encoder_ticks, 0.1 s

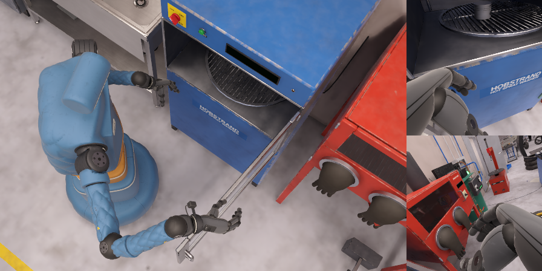R joints 55 83 -9 95 84 -63 75, 549 -517 1262, 61 62 -48, 71 -71 -2, 41, tips 17 18 124, 26 75 125, 6 75 125, -15 74 121. L joints -3 16 -22 137 -9 -89 82, 404 169 807, 24 -45 -86, -70 -69 16, 93, tips 17 8 123, 29 -101 125, 6 -102 124, -18 -102 121. Torso joints 321. Camera 348 -823 2779, 9 36 -93, 99 -15 4
2669,2991,1948,3130,3008,1333,2904,41,17,18,124,26,75,125,6,75,125,-15,74,121,2012,2226,1803,3612,1945,1034,2976,93,17,8,123,29,-101,125,6,-102,124,-18,-102,121,321

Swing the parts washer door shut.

2678,2982,1945,3030,3078,1274,2802,32,17,22,124,25,69,125,6,70,125,-15,69,121,1912,2260,1833,3615,2007,1106,2989,93,17,8,124,28,-102,124,6,-103,124,-18,-102,121,322
